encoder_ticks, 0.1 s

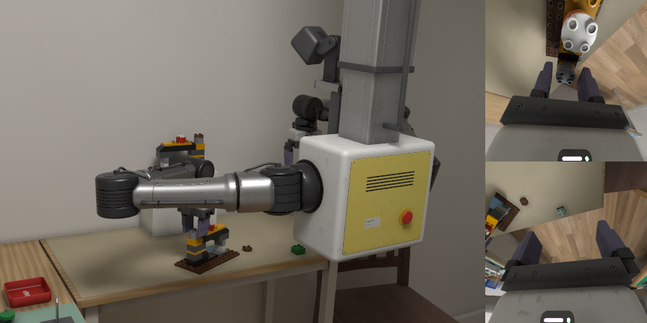R joints 105 36 -84 123 -72 96 -83, 388 -107 273, 0 0 -100, -14 -99 0, 94. L joints 83 68 -88 135 85 -88 0, 363 281 114, 0 0 -100, -92 -39 0, 44. Torso joints 421. Base. Camera -1098 1057 734, 82 -52 -24, -52 -85 5
3242,2458,1095,3447,1231,3136,1101,94,2992,2822,1046,3586,3015,1041,2052,44,421,0,0,2048

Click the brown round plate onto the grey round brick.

3242,2459,1095,3446,1231,3136,1100,94,3031,2788,1079,3587,3072,1002,2141,44,421,0,0,2048
